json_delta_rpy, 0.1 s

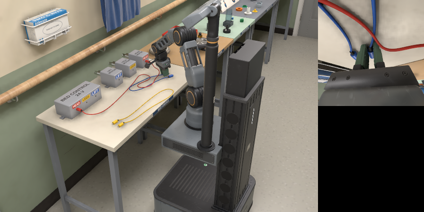R 430 -270 17, -9 -17 -98, 89 -46 0, 15. Base. Camera -597 1437 1052, 45 -71 -54, -85 -52 -2

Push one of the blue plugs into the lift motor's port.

{"arm": {"position": {"x": 0.8, "y": 0.7, "z": 6.0}, "rotation": {"roll": 0.0, "pitch": 0.0, "yaw": 0.5}, "grip": 0.00}}
